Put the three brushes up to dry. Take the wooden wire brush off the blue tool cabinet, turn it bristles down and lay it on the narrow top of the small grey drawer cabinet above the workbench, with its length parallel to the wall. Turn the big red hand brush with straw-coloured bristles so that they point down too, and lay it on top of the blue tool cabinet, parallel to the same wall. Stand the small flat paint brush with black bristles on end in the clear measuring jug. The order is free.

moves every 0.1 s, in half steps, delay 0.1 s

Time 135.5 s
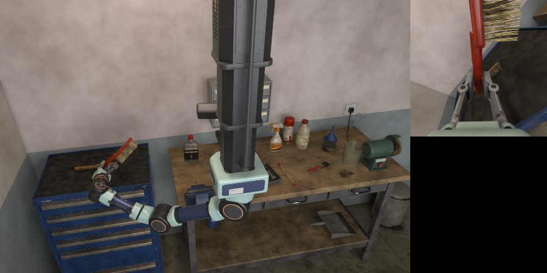C532 R371743576484510598560580501019e451760500

R479518512489496571500
R484524509491496560500
R490530507492498545500
R497530502496498525500
R498520501498500511500
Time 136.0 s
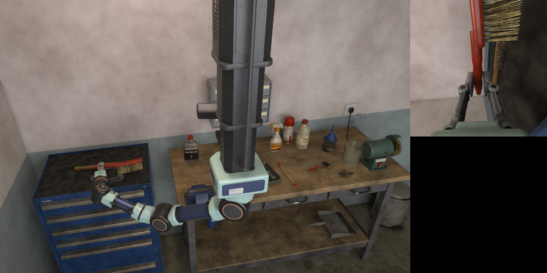C532 R366749579475508597501600492019e452761502

R500506500
hold
hold
R506518501505502497500
R508534501508506497500
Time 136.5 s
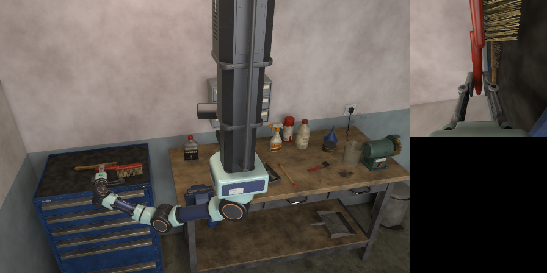C532 R365752579475508596495599491019e452762502

R507536500506506498500
R502524499503502498500
R500514500
hold
R498500501500500497500
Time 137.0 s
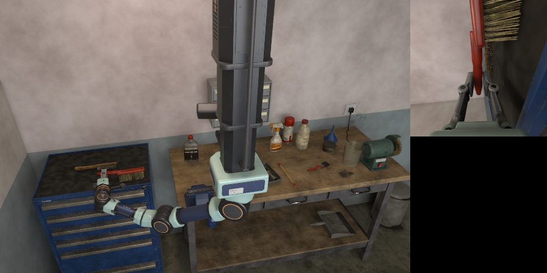C532 R367759579478504597495600495019e453763501

hold
hold
R500500500500500500516
hold
hold
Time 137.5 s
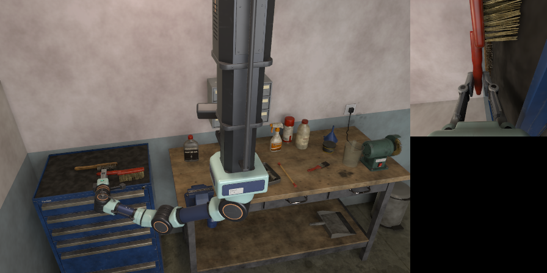C532 R367759579478504597496600495019e453763501

hold
hold
hold
hold
hold
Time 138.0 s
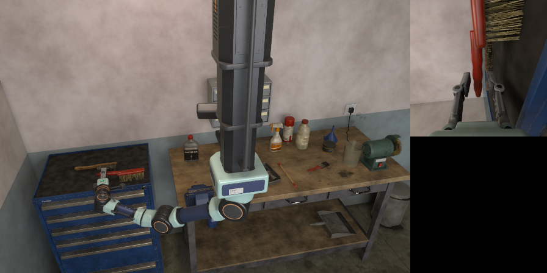C532 R367759579478504597496600495035e453763501

hold
hold
hold
hold
R504498485
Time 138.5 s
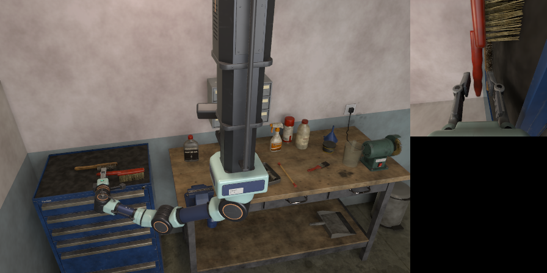C532 R367759579478504597496600495035e453763501

R509498467
R512498448499500498500
R515494441494498495500
R513492442485496486500
R510492449475492478500
